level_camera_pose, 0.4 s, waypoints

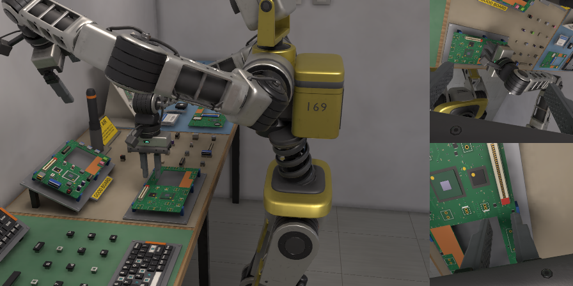R -186 654 1251, 0 100 0, -99 0 17, 24. L -324 326 1091, 19 83 52, -2 -53 85, 110. Base. Camera 1569, -1 41 91, 100 2 0
R454663563500600500401500517024 L419581523519583552498447585110 B500500500

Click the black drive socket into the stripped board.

R469668601500600500401500517024 L419582523
